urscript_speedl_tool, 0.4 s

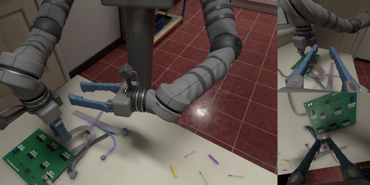R -241 500 316, 5 100 3, -76 2 65, 23. L -167 377 372, -95 13 27, 28 14 95, 44. Camera 593, -1 71 70, 100 1 0

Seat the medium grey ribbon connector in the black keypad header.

speedl(in_tool([0.063, -0.021, 0.091, -0.03, 0.02, -0.09]), a=5) # right
rq_move(254) # right
speedl(in_tool([0.000, 0.000, 0.000, 0.00, 0.00, 0.00]), a=5) # left
rq_move(165) # left
